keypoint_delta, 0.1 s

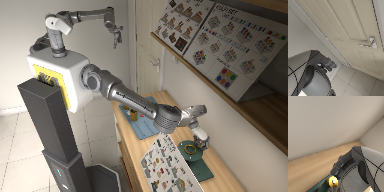R 350 964 805, -1 100 -1, 72 0 -69, 27, tips 15 28 134, 27 72 135, 7 70 135, -11 46 62. L -205 595 1514, 0 100 0, -16 0 -99, 104, tips 9 10 133, 25 -112 135, 6 -113 135, -11 -113 131. Base. Camera 1083, 0 59 81, 100 -1 0

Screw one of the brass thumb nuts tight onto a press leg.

R499499499485501482517500521t500500500i500502500m500503500r500499506 L499500499501499501501499501 B500500500
